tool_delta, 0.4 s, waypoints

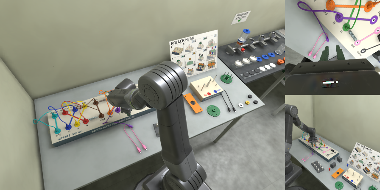R -29 861 530, 6 100 7, 24 -8 97, 24. Base. Camera 1009, 4 80 60, 100 -5 0

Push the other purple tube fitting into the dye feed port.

R500466568491479500500 B500500500
